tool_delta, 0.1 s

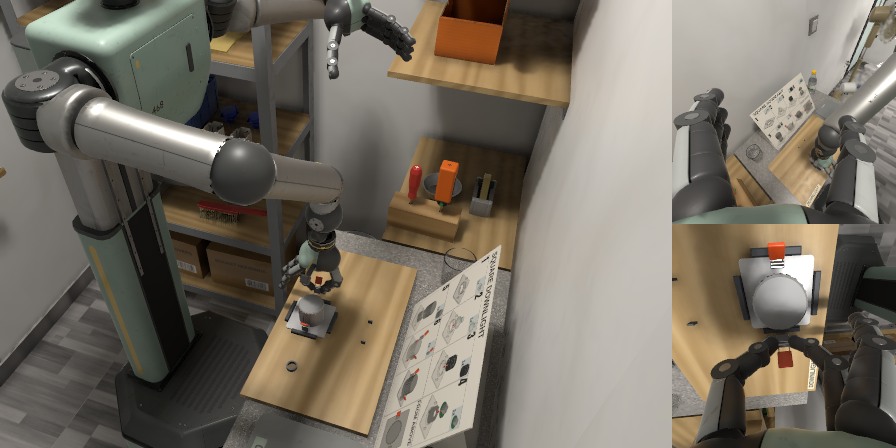R -24 1003 853, -6 100 2, -96 -7 29, 9, tips 0 -15 144, 23 78 145, 0 12 146, -23 88 141. L 73 484 960, 40 41 -82, -92 16 -36, 126, tips 0 76 145, 23 -74 147, 0 -74 147, -23 -74 147. Camera 1085, 1 69 73, 100 -2 0

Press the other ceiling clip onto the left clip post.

R500500500500500500491t500522488i500500500m500465479r500501500 L500500501500500500500
